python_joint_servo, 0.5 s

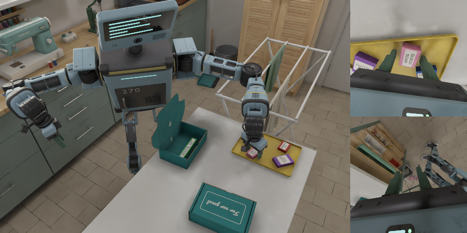R joints 92 79 -53 118 -76 96 110, 397 -367 150, -1 24 -97, -94 -33 -8, 38. L joints 109 64 -91 86 -100 91 -39, 504 487 22, -10 18 -98, -88 -47 0, 58. Torso joints 418. Base. Camera 1296 24 998, -75 9 -66, 16 99 -4
right.servo_j([1.612, 1.387, -0.924, 2.060, -1.319, 1.677, 1.912])
right.gripper.move(0.038)
left.servo_j([1.894, 1.119, -1.595, 1.509, -1.748, 1.595, -0.678])
left.gripper.move(0.058)
torso.move(0.418)
base.move(0.000, 0.000, 0.000)

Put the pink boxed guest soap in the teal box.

left.servo_j([1.892, 1.119, -1.595, 1.509, -1.749, 1.594, -0.678])
left.gripper.move(0.037)
